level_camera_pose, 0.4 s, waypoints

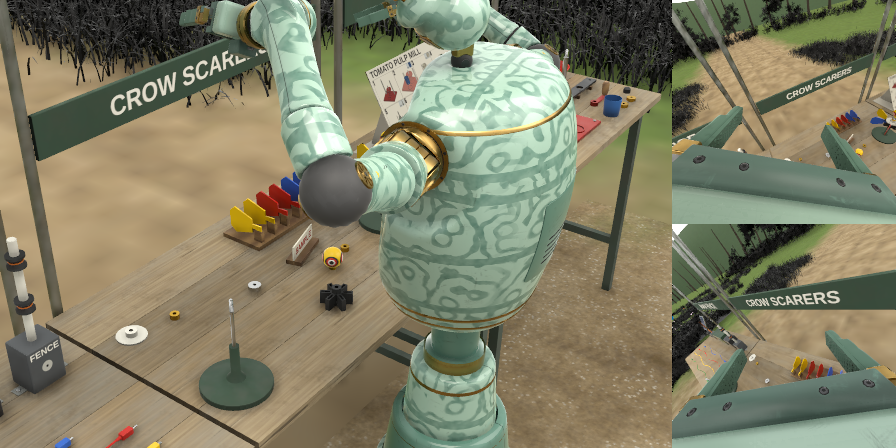R 59 693 2128, -94 32 -11, -4 22 97, 110. L -185 485 1435, -53 32 78, 82 42 39, 110. Base. Camera 1221, 0 51 86, 100 0 0
R515673782406532489496522597110 L454621609447532578582542539110 B500500500

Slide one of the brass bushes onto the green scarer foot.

B505502633
